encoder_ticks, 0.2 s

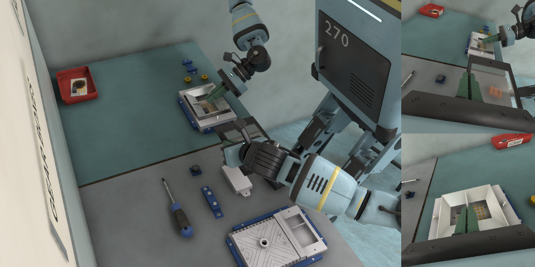R joints 46 62 -93 129 -31 -72 -76, 355 -267 48, 83 -3 -56, -3 -100 0, 2. L joints 60 34 -68 99 -89 45 -50, 427 -4 118, -1 -83 -56, -100 1 -1, 3. Torso joints 479. Base. Camera 801 574 873, -31 -62 -72, -91 42 2
2571,2755,987,3517,1696,1226,1180,2,2735,2435,1278,3177,1040,2563,1478,3,479,0,0,2048

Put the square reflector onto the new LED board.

2563,2745,985,3495,1686,1234,1190,0,2735,2435,1278,3176,1041,2564,1478,0,479,0,0,2048
